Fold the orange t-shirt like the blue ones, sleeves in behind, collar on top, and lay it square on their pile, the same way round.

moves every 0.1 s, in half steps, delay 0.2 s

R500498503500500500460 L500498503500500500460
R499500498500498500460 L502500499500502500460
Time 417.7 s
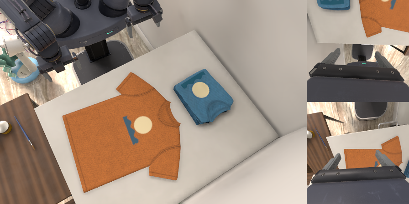C568 R417708368500600500589500546110e365623420 L495692408500600500411500454110e494622485

R498500494500496500460 L502504493500506500460
R495504486500492500500 L505508486500510500460
R493506480500486500500 L507510480500516500460
R492508473500482500460 L509516473500520500473
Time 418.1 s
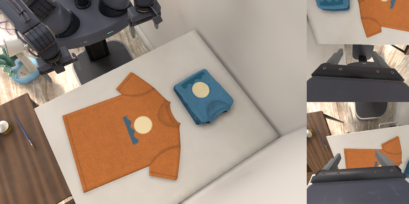C568 R417709367500600500588500548102e365623420 L496692407500600500410500457085e494622484

R493510468500478500470 L510522467500524500500
R492514463499474498500 L514526462499530498500
R490518460500472500500 L514528459499532498500
R490520460498472501500 L514530459498534501500
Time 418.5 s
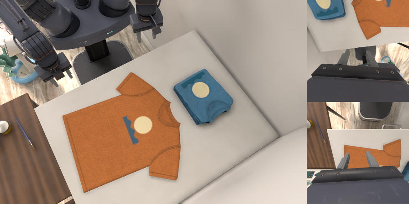C568 R415711360500600501580500560050e367624416 L498696400500600501404500472050e495623478

R491522462498470501500 L514534462498534501500
R490522465499470498500 L515536463500534500500
R490524465499470498500 L512536463500534500500
R490528465500472500500 L512538463500534500500
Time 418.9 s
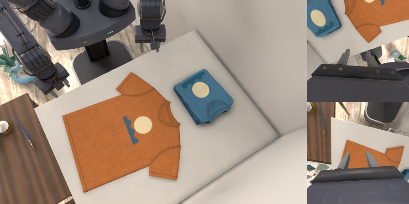C568 R413716351500600500565500576050e369627410 L501704391500600500400500497050e498627468

R493528468498472501500 L513538467499532498500
R493528468498470501500 L512540470497534500500
R492530470500470500500 L511540471498534501500
R494532472499470498500 L511544471500534500500
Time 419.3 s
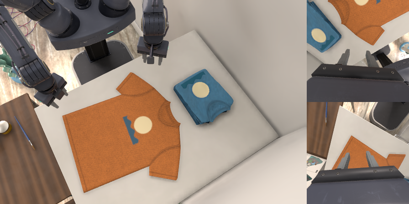C568 R411722343500600500547500588050e370631403 L504712383500600500403500522050e500632459

R495534474499472498500 L511546471500534500500
R495534474500472500500 L511544474499534498500
R496534475500470500500 L510544477499534498500
R497534477498470501500 L509546478500534500500
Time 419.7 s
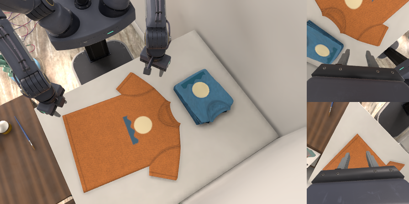C568 R410729337500600500527500596050e371635397 L506722376500600501412499547050e503638452

R497536480498470501500 L509548478498534501500
R497536480500472500500 L508548481498532501500
R498536481499472498500 L508548484499532498500
R499538483499470498500 L509548486499534498500
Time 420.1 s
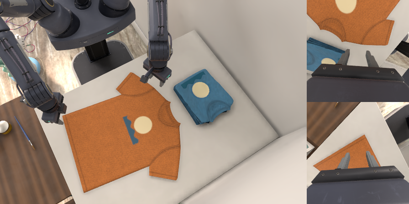C568 R409737332500600500504500600050e372641391 L508732371500600500426500568050e506645445

R499538486500470500500 L507548487500534500500
R499540486500474500500 L506550488500530500500
R500540487497480500500 L505552491500522500500
R500544490498482501500 L505552491498518501500
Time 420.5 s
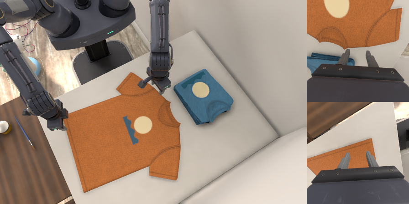C568 R409746328500600500482500598050e372647385 L510743367500600501445500584050e508652440

R501544492500484500500 L504552492498516501500
R502538493500486500500 L505546496499514498500
R499532496500488500500 L503540498499512498500
R499526498500492500500 L502530499500508500500
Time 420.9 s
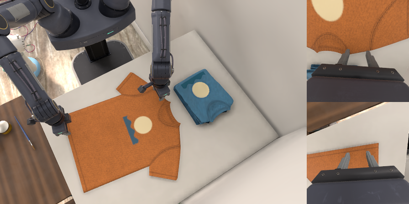C568 R409756325500600500469500595050e373653380 L511755365500600500458499591050e510660436

R500518500499494498500 L502520499500506500500
R500508500 L500510500
R500502500
R501498502
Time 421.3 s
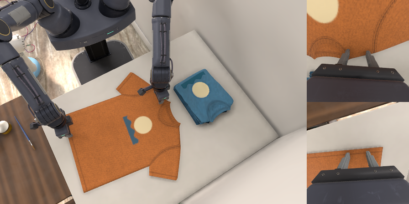C568 R409761324500600500463500593050e373657378 L511761364500600500463500593050e511664433

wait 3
L501498504
R500496503
L501498504
hold
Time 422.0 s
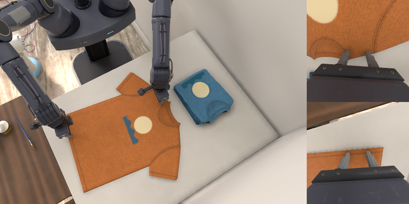C568 R409761324501600500464500593050e373657378 L511761364500600500463500593050e511664433

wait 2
R500500503
R500502503 L500502503
R500506503 L500506503
R500508503 L501508502
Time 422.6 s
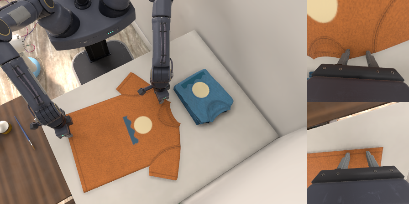C568 R409761324501600500464500593050e373657378 L511761365500600500463500593050e511664433

R500508503 L500508500
R500508503 L500508500
R500506503 L500506503
R500504503 L500504503
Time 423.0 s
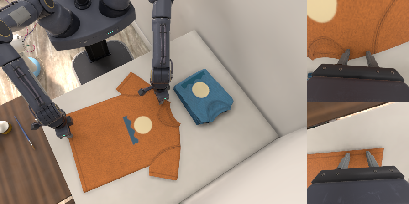C568 R409763324501600500464500593050e373658377 L512763364500600500463500593050e511665433

hold
hold
R500504503500500500497 L500504503500500500497
hold
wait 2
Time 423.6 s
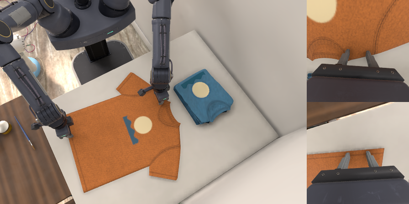C568 R409763324501600500464501593050e373658377 L511763364500600500463500593050e511665433

L500504503500500500497
R500504503500500500497
L500504503501500502497
R501504502500500500497
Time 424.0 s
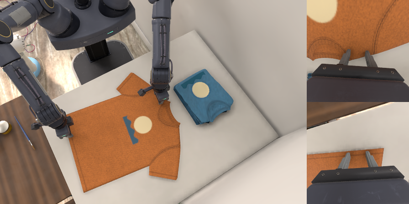C568 R409763324501600500464500593045e373658377 L512763364500600499463501593045e511665433

L498504504500500500497
R500504503500500500497
L499504506502500499497
R500504503500500500497
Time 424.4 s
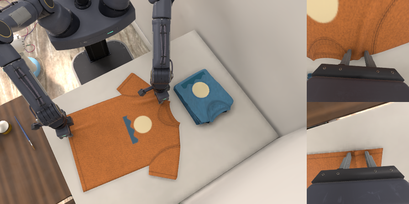C568 R409763324500600500464500593040e374658377 L511763364500600499463501593040e511666433

L500504503500500500497
R500504503500498500497
L501504504501500502497
R500504503500500500497
